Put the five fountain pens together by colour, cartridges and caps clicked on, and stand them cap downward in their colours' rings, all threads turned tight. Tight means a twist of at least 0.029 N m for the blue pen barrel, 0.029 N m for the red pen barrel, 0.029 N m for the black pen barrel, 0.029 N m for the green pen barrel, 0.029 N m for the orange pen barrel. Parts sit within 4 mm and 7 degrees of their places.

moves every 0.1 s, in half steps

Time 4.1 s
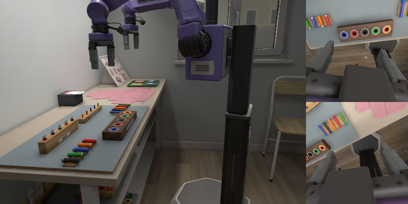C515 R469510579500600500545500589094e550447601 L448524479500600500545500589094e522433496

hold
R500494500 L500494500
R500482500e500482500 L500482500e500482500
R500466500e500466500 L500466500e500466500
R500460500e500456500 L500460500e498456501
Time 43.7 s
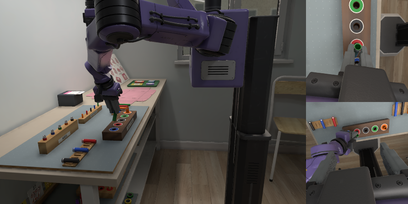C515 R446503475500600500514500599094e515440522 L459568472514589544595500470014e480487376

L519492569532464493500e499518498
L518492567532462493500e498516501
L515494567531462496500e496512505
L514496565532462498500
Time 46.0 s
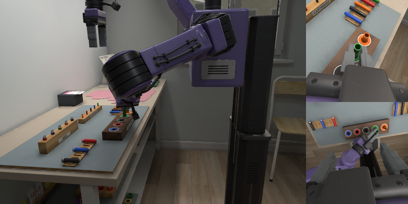C515 R446503475500600500514500599094e515440522 L464573498477557579596500528014e483517375

L502516499
L502514499
L500514500
L500514500
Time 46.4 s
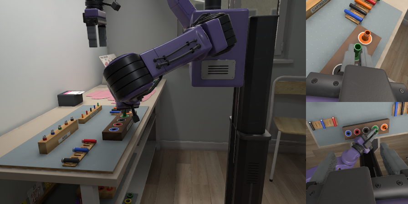C515 R446503475500600500514500599094e515440522 L464576497477557579596500528014e484519375

L500516500
L500516500
L500514500
L500512500
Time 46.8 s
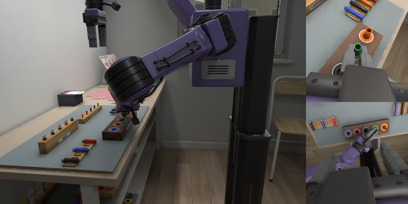C515 R446503475500600500514500599094e515440522 L464579498477557579596500528014e484520375

L500508500
hold
hold
hold
L500500500500500500512
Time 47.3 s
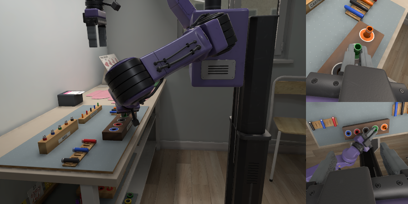C515 R446503475500600500514500599094e515440522 L464580497477557579596500528014e484521375

hold
hold
hold
L502494496
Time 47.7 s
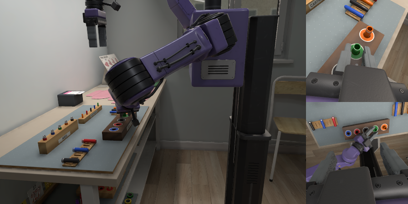C515 R446503475500600500514500599094e515440522 L464580497477557579596500528026e484521375

L504478488
L505462478497498499500
L498454468488490496500
L490458459478482493500
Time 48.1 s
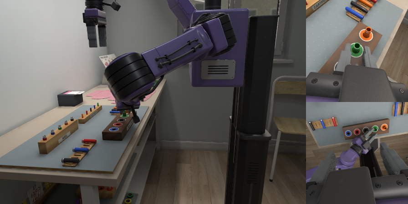C515 R446503475500600500514500599094e515440522 L465575494476559577596500529026e485517372

L476472446471476488500
L470486436467472486500
L461496427466472484500
L461500423465472483500
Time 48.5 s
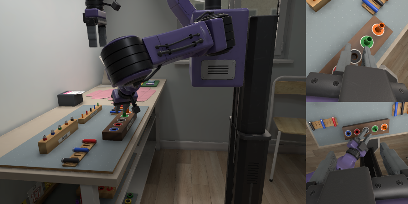C515 R446503475500600500514500599094e515440522 L460571485471573562590500543026e484508370

L460502418466472482500
L460504418465470480500
L462504417467470479500
L461504416467470476500e499466498
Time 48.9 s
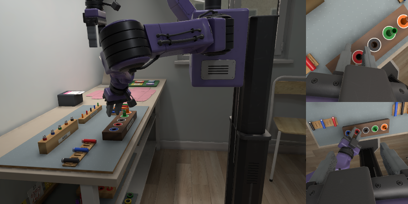C515 R446503475500600500514500599094e515440522 L454572471471586542582500557026e484500369

L461504416469470475500e499472498
L461504416471470474500e499478498
L461504416471470474500
L463504414471470471500
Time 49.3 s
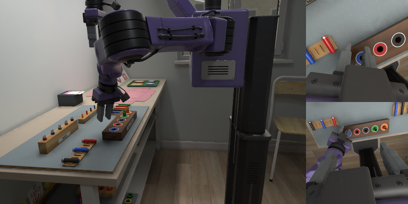C515 R446503475500600500514500599094e515440522 L447572457478595522571500570026e484496369

L464504416473472470500
L465504418475472469500
L465502418477472469500e492492513
L467502417477470469500e492494513
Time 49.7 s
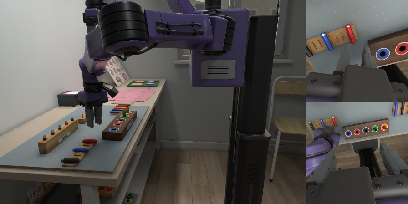C515 R446503475500600500514500599094e515440522 L441573443493600505559499581026e483493370

L468502418479472468500e488500518
L467502421481472467500
L469504424482472466500
L469504424482470466500
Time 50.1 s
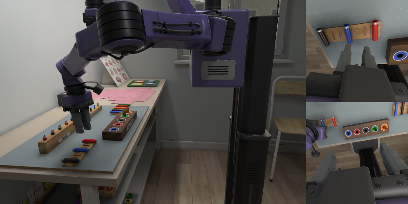C515 R446503475500600500514500599094e515440522 L436573430512599495544499590026e481492373

L471504428484472465500
L471504428486472464500
L472508432487472463500e478522543
L474512436489472464500
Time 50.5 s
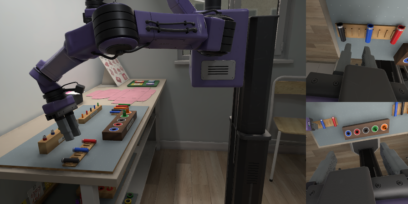C515 R446503475500600500514500599094e515440522 L431574418534594490529499596026e477493379

L477516443490472463500
L481524453492474467500
L489534469494478473500
L496538486496484483500
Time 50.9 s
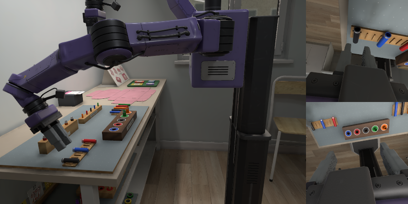C515 R446503475500600500514500599094e515440522 L428578410553584493514499599026e473501390

L501528494499492491500
L502514499
hold
hold
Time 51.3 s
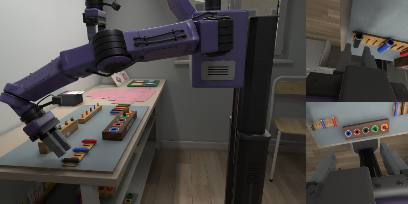C515 R446503475500600500514500599094e515440522 L428581409557582495510499599026e472505394

hold
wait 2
L500512500
L499526498
L500536500499500498500
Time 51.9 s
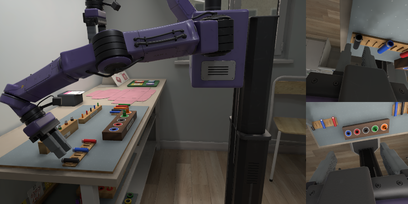C515 R446503475500600500514500599094e515440522 L428583409557582495510499600026e472506394

L498536501
L501526502
L500512500
hold
